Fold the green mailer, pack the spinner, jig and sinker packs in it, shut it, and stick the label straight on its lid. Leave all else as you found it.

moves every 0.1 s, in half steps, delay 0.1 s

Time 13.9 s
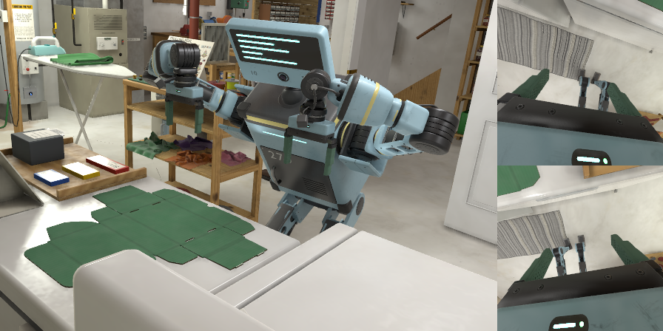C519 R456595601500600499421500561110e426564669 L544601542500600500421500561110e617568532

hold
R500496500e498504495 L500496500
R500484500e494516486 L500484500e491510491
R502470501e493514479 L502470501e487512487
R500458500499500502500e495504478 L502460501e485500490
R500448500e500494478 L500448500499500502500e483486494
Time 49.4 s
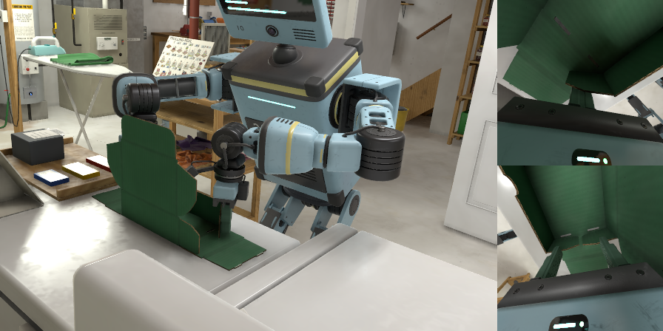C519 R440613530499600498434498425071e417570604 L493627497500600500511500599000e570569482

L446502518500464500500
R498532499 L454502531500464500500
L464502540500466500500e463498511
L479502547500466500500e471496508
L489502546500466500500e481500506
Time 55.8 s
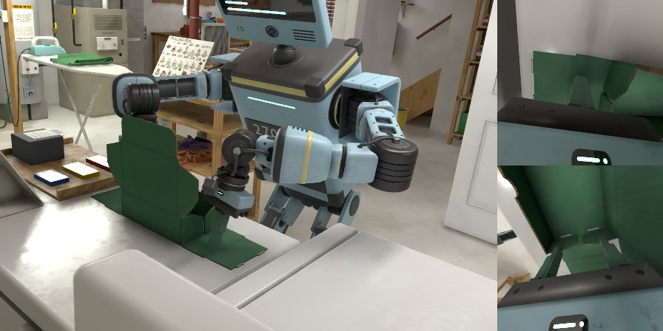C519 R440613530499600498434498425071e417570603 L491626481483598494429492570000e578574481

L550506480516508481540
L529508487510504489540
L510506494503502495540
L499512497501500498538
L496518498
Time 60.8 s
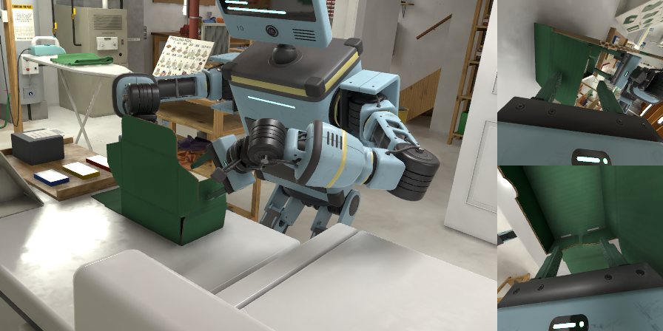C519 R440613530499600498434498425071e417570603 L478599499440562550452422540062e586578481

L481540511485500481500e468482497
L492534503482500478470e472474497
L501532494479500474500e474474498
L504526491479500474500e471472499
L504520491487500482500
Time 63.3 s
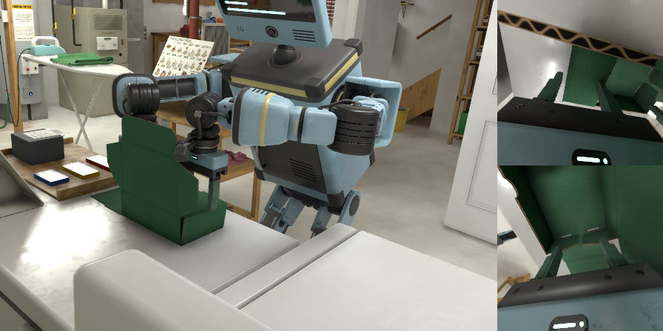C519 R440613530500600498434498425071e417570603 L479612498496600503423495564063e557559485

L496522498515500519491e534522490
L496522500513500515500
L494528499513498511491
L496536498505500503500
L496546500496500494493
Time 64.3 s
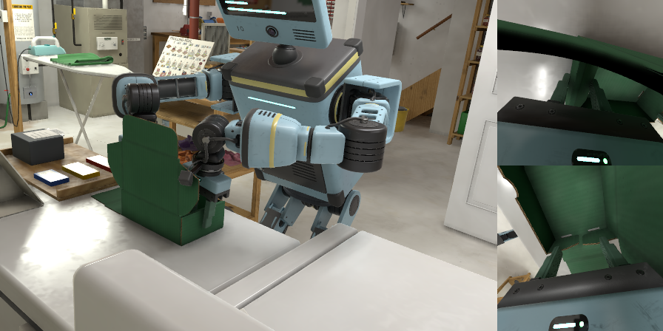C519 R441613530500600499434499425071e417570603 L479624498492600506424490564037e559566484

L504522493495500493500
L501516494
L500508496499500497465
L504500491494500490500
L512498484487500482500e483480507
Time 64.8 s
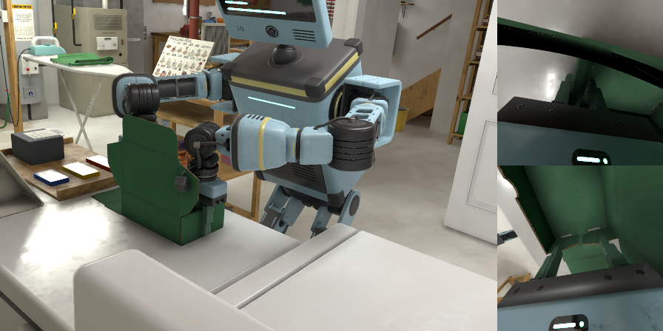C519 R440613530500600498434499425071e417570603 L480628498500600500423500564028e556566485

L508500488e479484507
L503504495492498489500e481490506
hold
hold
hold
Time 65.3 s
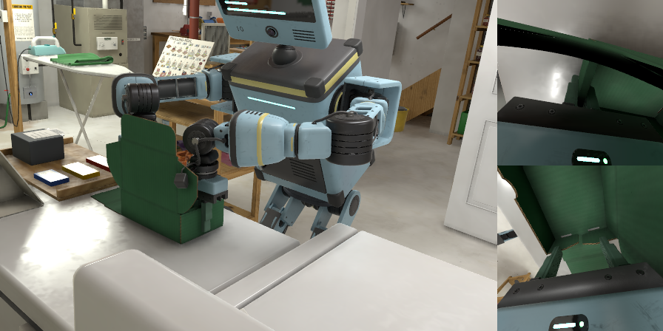C519 R440613530500600499434499425071e417570603 L482626496504600496424505564009e555564485

L504514493489498486500
L504520493484498479500
L504524491477498471500
L506524492472498466500
L506524492471498463500
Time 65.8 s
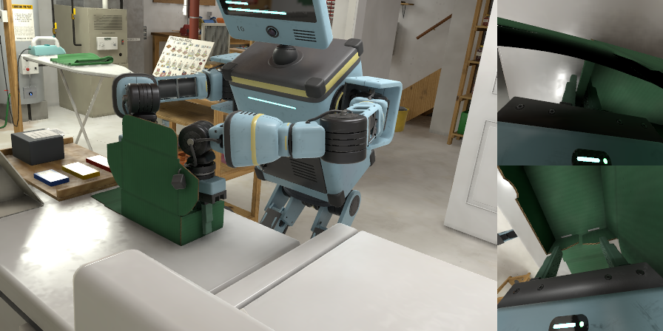C519 R440613530500600499434499425071e417570603 L482627495511599490424515564016e552564487

L504524493473498464500
L503524495478500471500
L500522496
L499510497
L499498497490498484513
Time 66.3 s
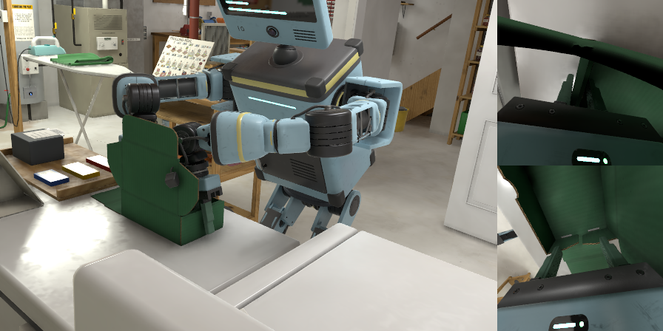C519 R440613530500600499434499425071e417570603 L483627495522595480427530561025e545562490

L499492497491498487500
L498490499495500491500
L496490498504500504494
L496494500514500516488e530498484
L496500500520498523500
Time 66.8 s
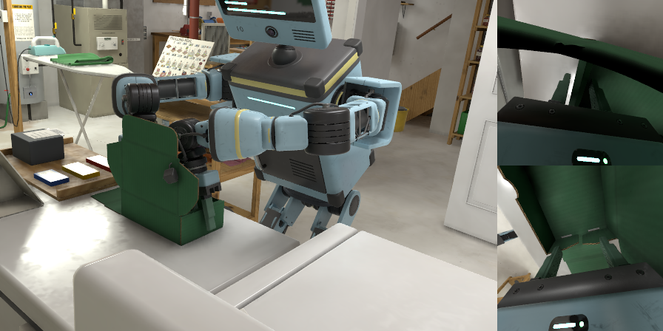C519 R440613530500600498434499425071e417570603 L483625495522596481427529561028e544561490

L493502501521498526494
L493504501522500524500
L493502501520500523500
L496504500513500515500
hold
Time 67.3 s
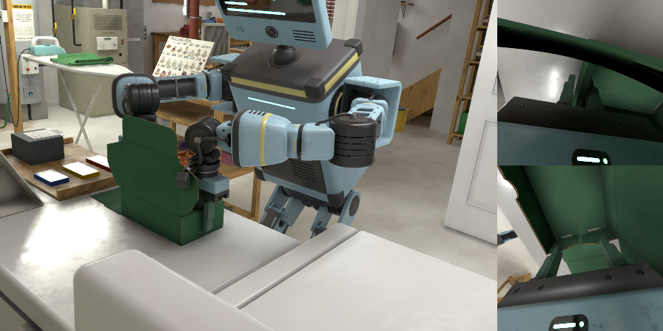C519 R440613530500600499434499425071e417570603 L482625496501600499423501564020e556565485

L496502498
hold
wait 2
L497504496500500500480
hold
hold
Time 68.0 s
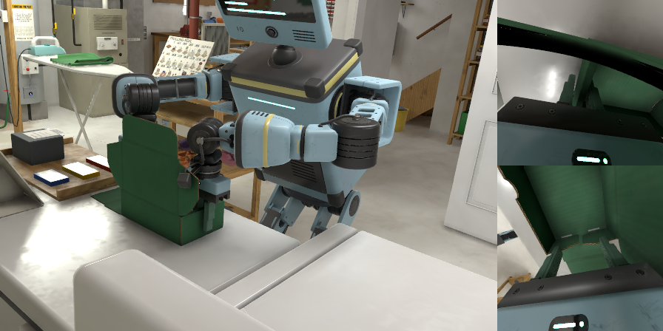C519 R440613530500600499434499425071e417570603 L482625496500600500423500564015e558565484

L499502497
R496518500
R496494500
R492480503503508499509
R488480505501522498500
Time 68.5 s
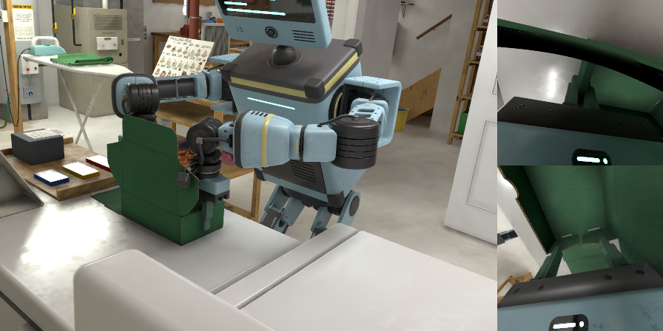C519 R440613530500600499434500425072e417570603 L481625496500600499423500564009e558565484

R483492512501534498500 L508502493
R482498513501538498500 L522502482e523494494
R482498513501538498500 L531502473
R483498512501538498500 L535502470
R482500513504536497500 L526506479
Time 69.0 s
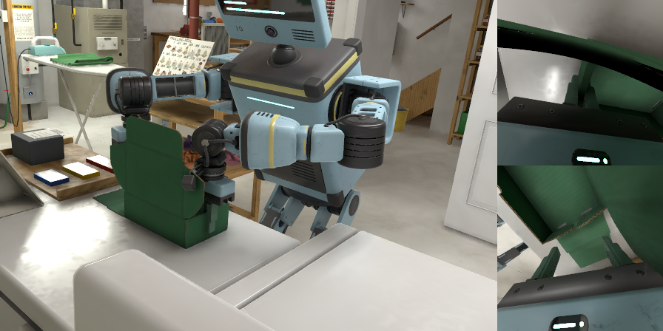C519 R436609533502600499415501447080e415569606 L485625492500600500423500564009e562564483

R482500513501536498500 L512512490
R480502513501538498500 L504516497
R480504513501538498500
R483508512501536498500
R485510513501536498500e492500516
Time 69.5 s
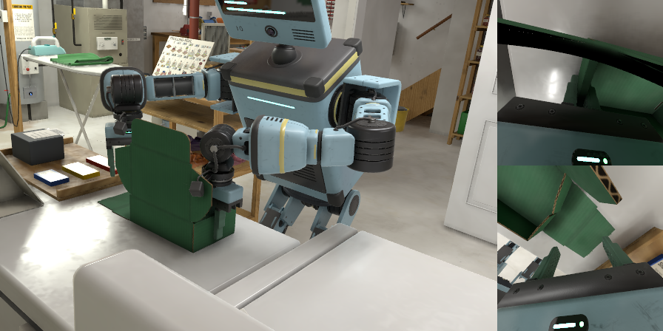C519 R431610536503600500402503479080e413570611 L489627490500600500423500564011e566565482

R486512511501538498500
R488516510501538498500
R491520509502536496500
R494522508502536496500
R496522504501538498500
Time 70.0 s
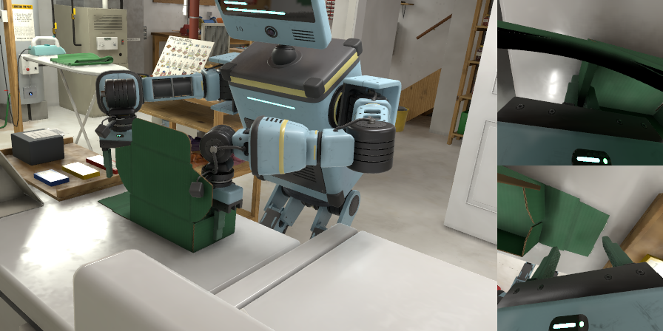C519 R428613539505600499401505514080e411572615 L489627489500600500423500564009e565566482

R498522504501538498500
R498522504501536498500
R498524504501536498500
R497528505501532498500
R497536505500520500500
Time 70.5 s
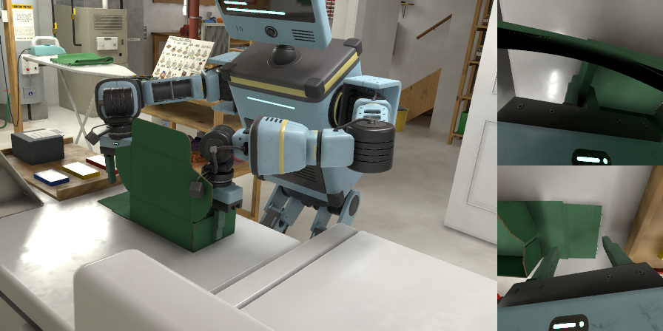C519 R427619540507600498412507547080e410576617 L489627489500600500423500564009e565566482

R497536505500510500500e498510508
hold
hold
hold
hold
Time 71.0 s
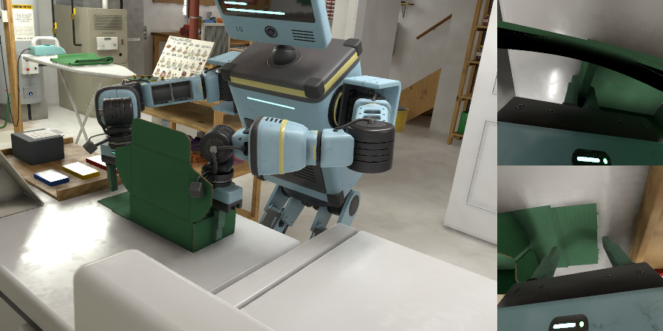C519 R426625541507600497417507556080e410578619 L489627490500600500423500564009e565566482

hold
hold
R504498502 L502498501
R503498504
hold
R500500500
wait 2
R498508499
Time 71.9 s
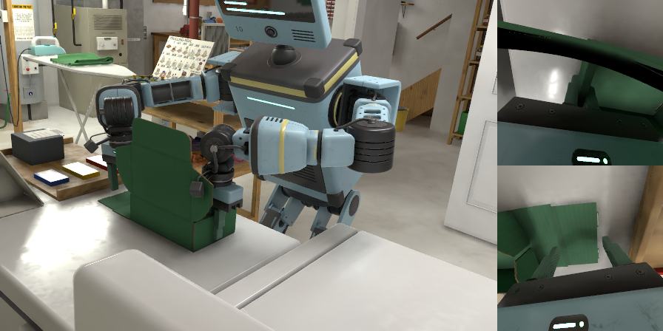C519 R427625542507600497417507556080e410578619 L489627490500600500423500564009e566565482

R498518499
R496522498
R496520500500498500500
R497512501
hold
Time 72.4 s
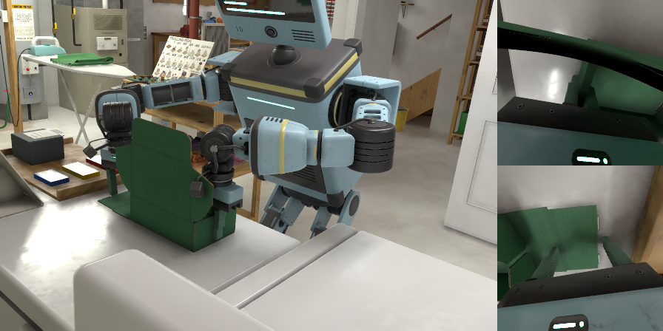C519 R426628541507600497417507555080e410580619 L489627490500600500423500564009e566565482

hold
R500506500
R500504500501500498478
hold
L500498500
hold
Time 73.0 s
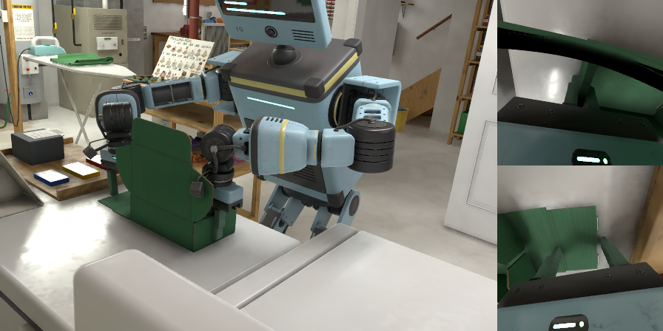C519 R426629541506600498417506555065e410580619 L489627490500600500423500564009e566566482

R505502498496500498500
R509500495484498501500
R510498494472494502500
R512494495465494498500
R509492495463494493500
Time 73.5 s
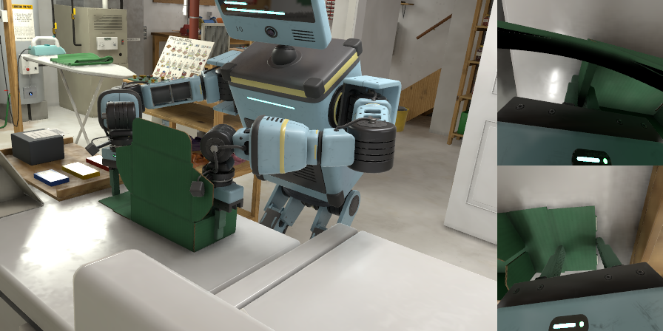C519 R426628541504599488416510553059e409580624 L489627489500600499423501564009e566565482

R508492497463492489500
R507492499464492487500
R508492497468494484500
R506490496471500481500
R506492492478512482500
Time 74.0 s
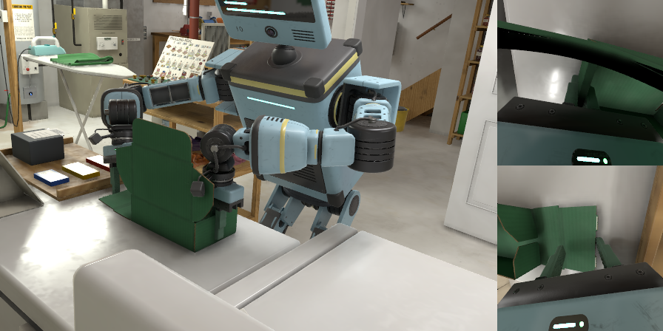C519 R426626542512590459415531543059e407584641 L490627489501600499423501564009e566565482

R505494489486522484500
R506496487493528483500e501504512
R506496487495526482500e501500503
R506492492500510478500 L496500504
R504486496503494470500
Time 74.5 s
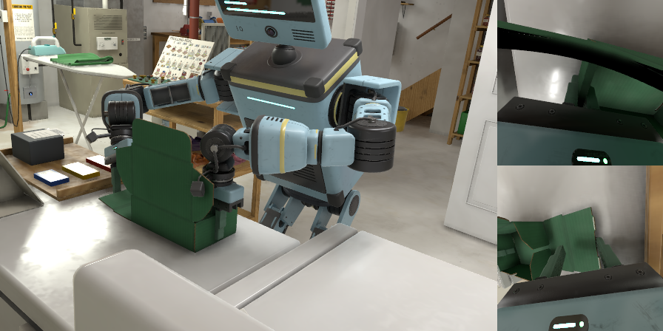C519 R426624540514583447430547554059e407586646 L490627489501600499423501564009e566565482

R506476496501488467500
R507466495496488467500
R510462494496486467500
R508462493497484470500
R512460490497486474500
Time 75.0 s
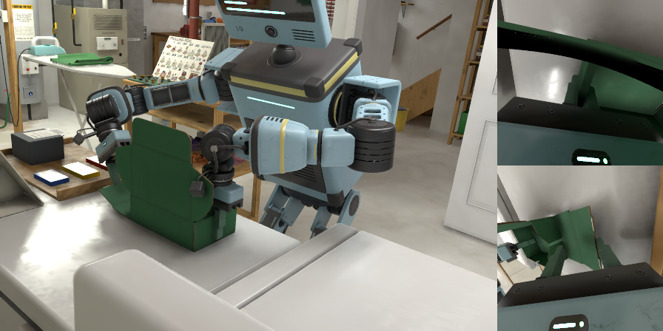C519 R426617540541576450441564549058e408587644 L489627490500600500423500564009e566565482

R515454487499488479500
R520450483498492486500
R527448478497496492508 L500500500
R542444465495500493500
R556442454493500492503e502486461
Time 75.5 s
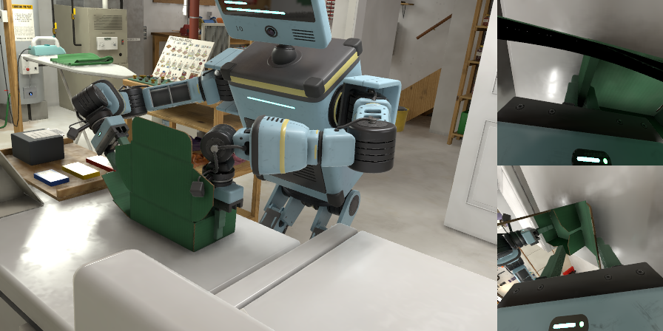C519 R431605536557567453448574543065e408586637 L489627490500600500423499564009e566565482

R567458446493500492500e506490452
R569480442496500494500e511498447
R564504447497500496500
R556522454500500500494
R545534464504500506500
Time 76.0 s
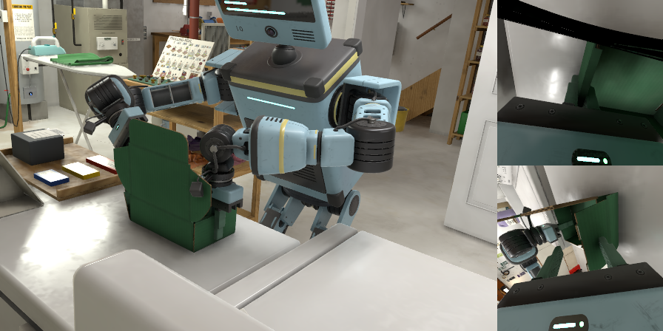C519 R448597522561562450452578540068e410584624 L489627490500600500423500564009e565565482

R530542475508500511472
R515538487513500518500
R505532498518500522469
R500528504521500526500
R495526506521500526500
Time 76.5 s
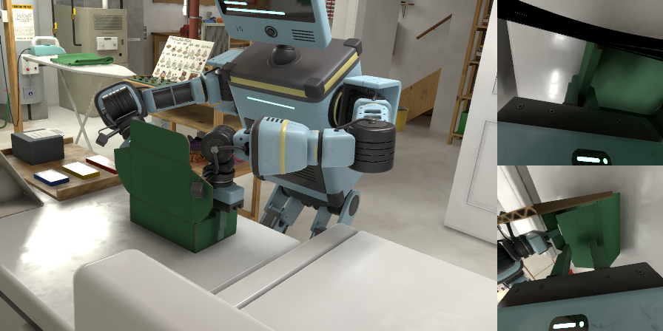C519 R454606517552574457443567547027e413583615 L490627489501600499423501564009e566565482

R496516504514500516500
R494512504
hold
R496506503
hold
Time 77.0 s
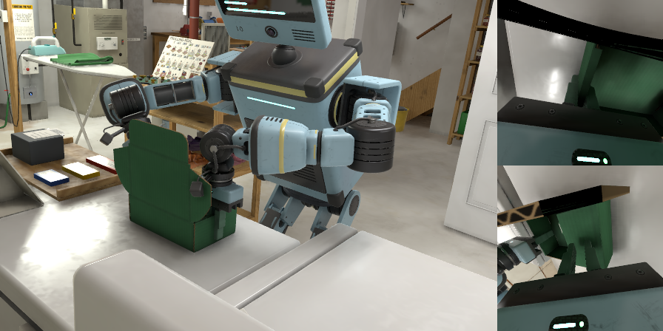C519 R453608518542584465435555553017e414579611 L489627490501600499423501564009e565565482

R497506501505500507500
R497508501515500519500e509468473
R499508502522500527500
R499506502525500530500
R500506500525500530500
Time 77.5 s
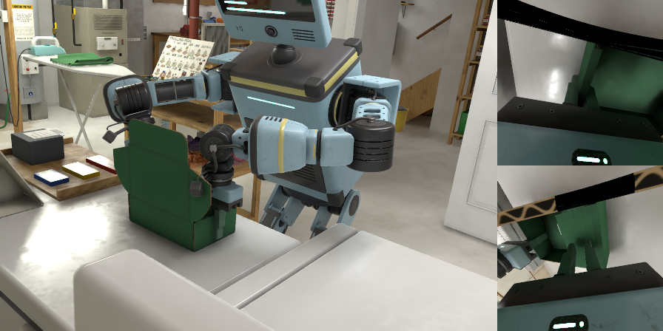C519 R453609518532591473430542558018e415573606 L489627490501600499423501564009e565565482

R500504500525500530500 L500498500502500501500
R500502500525500530500
R500500500525500530500
R496498503522500527521
R488500510518498522500
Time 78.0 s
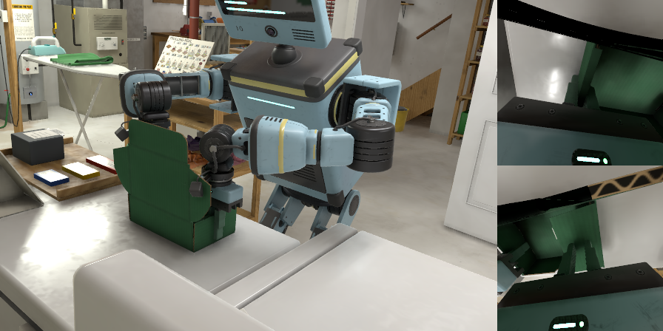C519 R453609518505600496423507564018e424564593 L489627490501600500423501564009e565565482

R481502515508498511536
R481504515497500496500
R485506513492500489511
hold
R499508502493500492500e488504516
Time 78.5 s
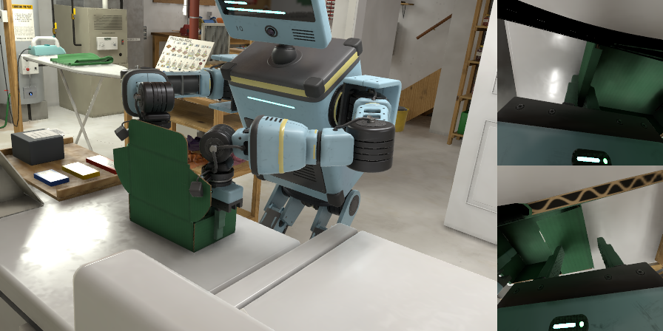C519 R449610521499600500423499563063e424563593 L489627490501600500423501564009e565565482

R503518499487500482500
R499524502482502478494
R500522500483502480500
R502516496486500484494
R504514496487500485500
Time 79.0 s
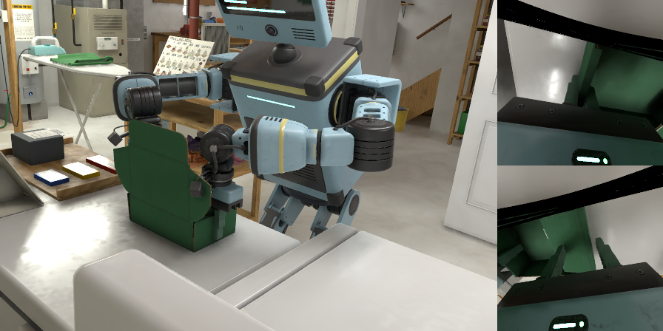C519 R449614521514598488424518563057e418569601 L489627490501600499423501564009e565565482

R503520499494500490493
R500526500500500500500
R499532502508500511496
R499534502517500520500
R499532502522500524497
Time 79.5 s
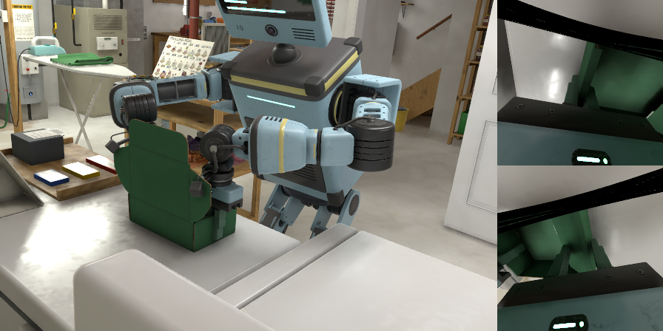C519 R450619521518597484425524562040e417573603 L489627490501600499423501564009e565565482

R496530504522500527500
R493528505517500520497
R494522504508500511500
R496516504e499498497
hold
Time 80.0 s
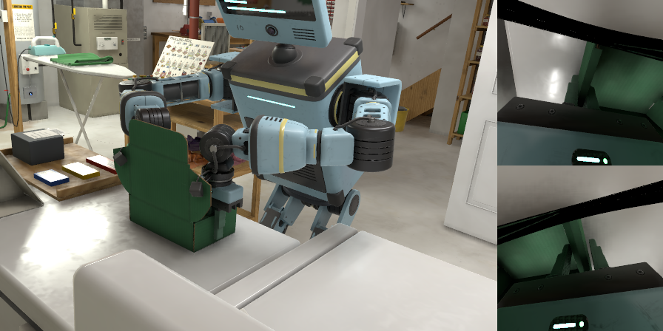C519 R449626521500600499423500564034e423572595 L489627490501600500423501564009e565565482

R493502505504500504465
R486498511512500512500
R482498513514500516500
R492500507510500512500
hold
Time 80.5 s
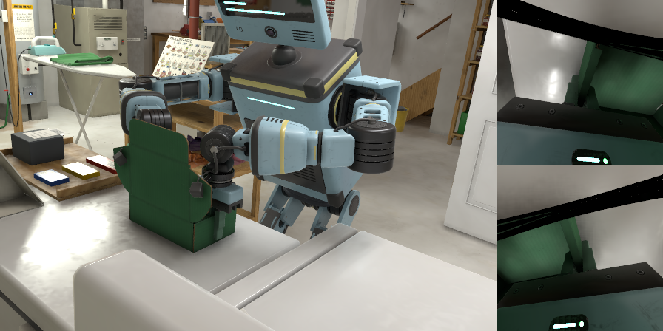C519 R447625523496600503423495563009e423570594 L489627490500600500423500564009e566566482

hold
hold
hold
R495512506513502513500
R494518508519502520500
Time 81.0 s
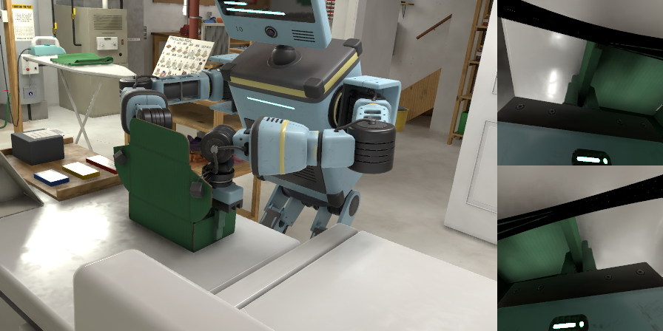C519 R447625523495600503423495563009e423570594 L489627490499600500423499564009e566566482

R491522509524500528500
R491522509529500532500
R491522509530500535500
R492522507530502535500
R495522506524502528500
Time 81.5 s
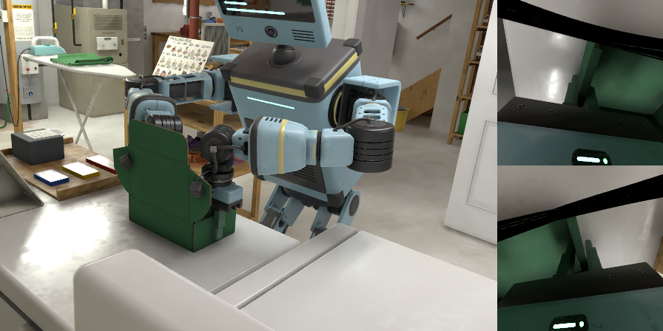C519 R446626524480597515425475561022e428568588 L489627490500600499423501564009e565566482

R496520504
R497508505
R498496504513500513513
R498490504513500511500
R499490502509500509500
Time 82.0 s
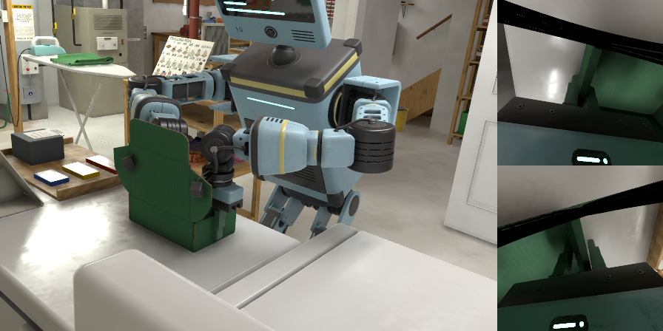C519 R445626524474595520427467560036e431568585 L489627489500600500423500564009e566566482

R499492502504500504500
hold
hold
hold
hold
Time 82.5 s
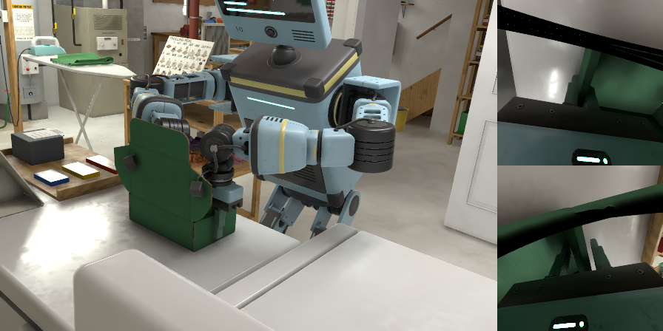C519 R445625524472593523428464559038e432567584 L489627490500600500423500564009e566565482

hold
R503478499492500489500e483484516 L500500500500500500515
R504456496481500480500 L500494500
R504446496478502476500 L497464501
R504448497479502474500 L495434502e499464502
R504448496479500474500 L494418499e498452504
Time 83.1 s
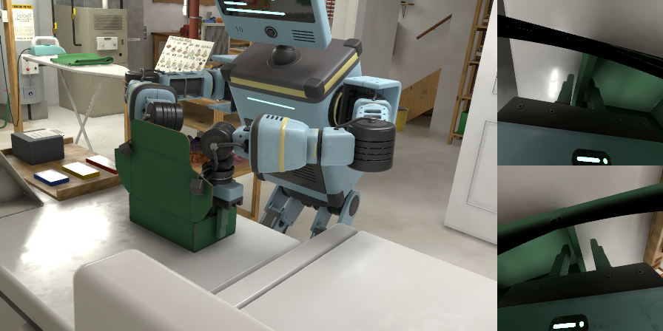C519 R446617524483598513425479562038e427564589 L489624490500600500423500564024e565564482

R504452496480500477500 L496422500
R504470497487500485500 L497452501
R501492498496500494462 L499486502500500500476
R501508498 L501506498
R500512500 L499510497
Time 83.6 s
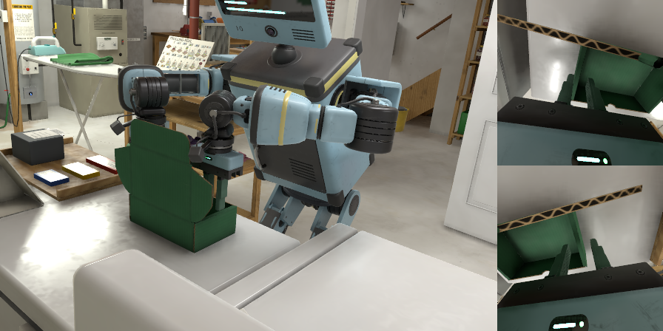C519 R447608523500600500423500564033e422562596 L488609490500600500423500564022e565556483

R500508500 L500508500
R500504500 L499504502
R500510500 L500510500
R500520500 L500520500
R500522500 L500524500
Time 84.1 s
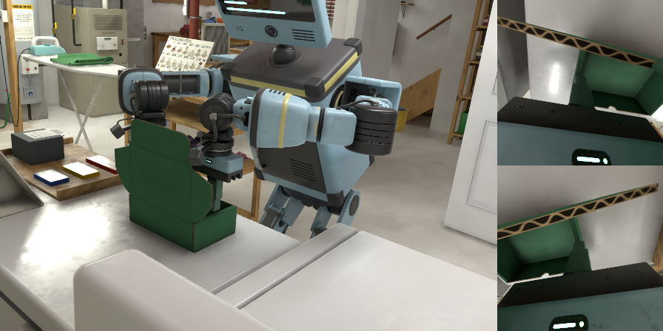C519 R447610523500600500423500564000e422563596 L488611490500600500423500564000e565557483

R502522501 L500522500
R499530502 L501528498
R499538502 L501534498
R499538502 L501536498
hold
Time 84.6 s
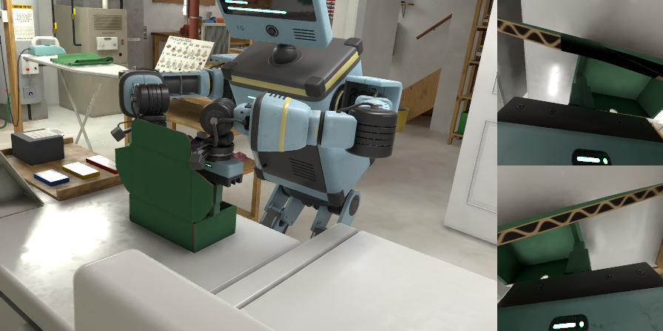C519 R447612523499600498423501564000e421565596 L488613490499600499423500564000e565559483

hold
hold
hold
R487502513 L505516494502510501500
R473470527504498500500 L511498492502520505500
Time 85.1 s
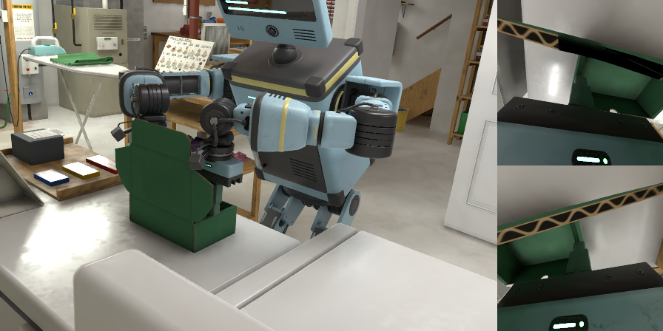C519 R447612523499600498423501564000e421565596 L488613490499600499423500564000e565559483

R458460540502488501500e472476542 L514490489500528509500
R456472548500476500500e470482548 L514484489497534510534
R455490549500468500500e470494552 L516482490497536510500e533494496
R455496547500464500500e474500552 L514482489498536513500e538492494
R455500545500462500500e476502553 L515486487498534513500
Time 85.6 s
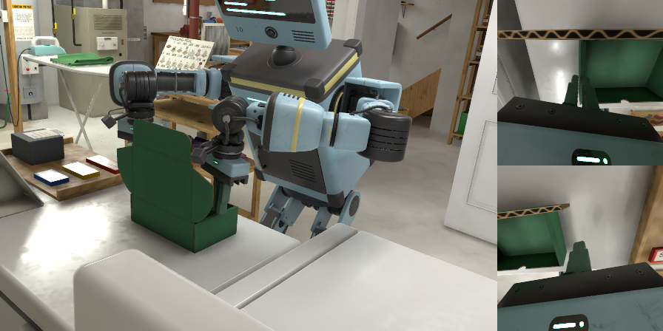C519 R437606533500600499414500551000e415562607 L491610488492600500442495582016e572559481

R461504548501462498500e478506549 L517490488499534511500
R464504551500462500500e479504552 L517488488499534511500
R464506554502464501540e481506553 L516488490499534511500
R467506553500464500540e483504556 L516486490499536511500
R469510554500462500540 L519490489499536511500
